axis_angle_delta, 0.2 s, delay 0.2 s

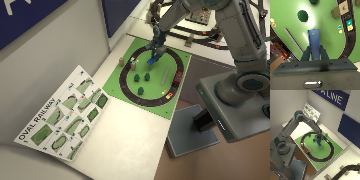R 319 -409 922, 0 0 -100, 48 -88 0, 31. Base. Camera 652 192 1617, -16 -48 -86, -96 28 2

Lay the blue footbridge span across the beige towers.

position: 8.3 -3.0 1.7; rotation: 0.00 0.00 -1.00 30.6; gripper: 2.2
base: 0.0 0.0 0.0
